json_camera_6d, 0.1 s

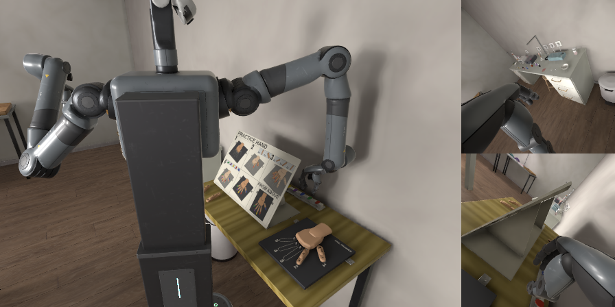R 339 151 1081, -3 91 42, -58 -36 73, 32, tips 17 22 124, 26 71 125, 6 71 124, -13 40 67. L -664 -178 1049, 0 91 41, 10 41 -91, 96, tips 17 13 122, 29 -106 123, 6 -107 125, -18 -107 121. Base. Camera 716, 0 -91 -42
{"right": {"position": [0.339, 0.151, 1.081], "rotation": [-0.816, 0.223, -0.533, -0.577, -0.360, 0.733], "gripper": 0.032, "thumb": [0.017, 0.022, 0.124], "index": [0.026, 0.071, 0.125], "middle": [0.006, 0.071, 0.124], "ring": [-0.013, 0.040, 0.067]}, "left": {"position": [-0.664, -0.178, 1.049], "rotation": [0.995, -0.039, 0.093, 0.100, 0.413, -0.905], "gripper": 0.096, "thumb": [0.017, 0.013, 0.122], "index": [0.029, -0.106, 0.123], "middle": [0.006, -0.107, 0.125], "ring": [-0.018, -0.107, 0.121]}, "base": [0.000, 0.000, 0.000]}

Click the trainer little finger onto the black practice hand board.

{"right": {"position": [0.344, 0.131, 1.110], "rotation": [-0.866, 0.195, -0.460, -0.500, -0.367, 0.785], "gripper": 0.033, "thumb": [0.017, 0.022, 0.124], "index": [0.025, 0.071, 0.125], "middle": [0.006, 0.071, 0.125], "ring": [-0.013, 0.040, 0.067]}, "left": {"position": [-0.663, -0.178, 1.049], "rotation": [0.995, -0.039, 0.092, 0.100, 0.413, -0.905], "gripper": 0.096, "thumb": [0.017, 0.013, 0.122], "index": [0.029, -0.106, 0.123], "middle": [0.006, -0.107, 0.125], "ring": [-0.018, -0.107, 0.121]}, "base": [0.000, 0.000, 0.000]}
